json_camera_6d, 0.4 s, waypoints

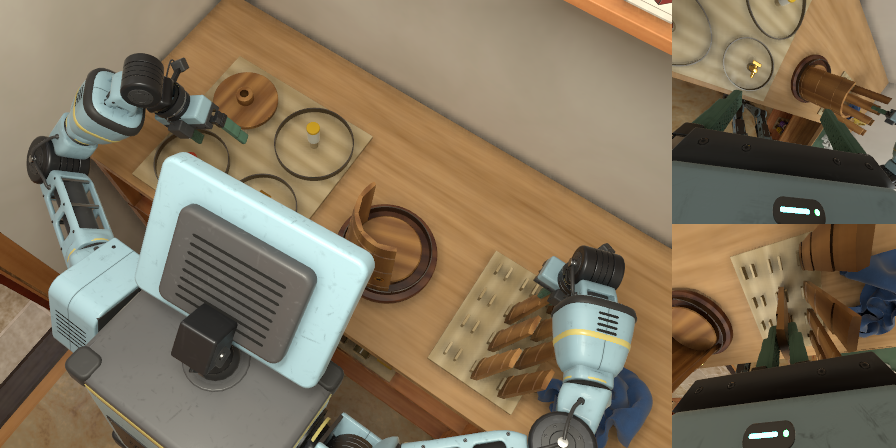R 431 146 1239, -6 33 94, 82 56 -14, 13. L -234 -174 1226, 49 35 80, 84 7 -54, 110. Base. Camera 2292, 0 -37 -93
{"right": {"position": [0.431, 0.146, 1.239], "rotation": [0.573, -0.761, 0.305, 0.817, 0.558, -0.142], "gripper": 0.013}, "left": {"position": [-0.234, -0.174, 1.226], "rotation": [0.251, -0.932, 0.262, 0.837, 0.073, -0.542], "gripper": 0.110}, "base": [0.000, 0.000, 0.000]}

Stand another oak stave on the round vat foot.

{"right": {"position": [0.430, 0.143, 1.232], "rotation": [0.572, -0.762, 0.305, 0.818, 0.557, -0.142], "gripper": 0.000}, "left": {"position": [-0.234, -0.174, 1.226], "rotation": [0.251, -0.932, 0.262, 0.837, 0.073, -0.542], "gripper": 0.110}, "base": [0.000, 0.000, 0.000]}
